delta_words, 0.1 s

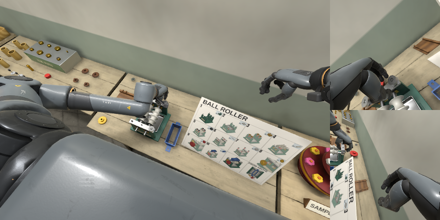R 375 399 291, 1 100 0, -29 0 96, 21, tips 17 28 123, 25 66 125, 6 65 125, -13 40 67. L -18 601 401, 0 100 1, -42 1 -91, 31, tips 16 -23 123, 26 -71 125, 6 -71 125, -13 -40 67. Base. Head 22 60. Camera 1547, 0 87 50, 100 0 0

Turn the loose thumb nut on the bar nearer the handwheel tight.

R right 1 near 1 open 1t500500500i500500500m500500500r500500500 L right 6 near 16 tipaway 0 close 1t501499500i500500500m500500500r500500500 B500500500
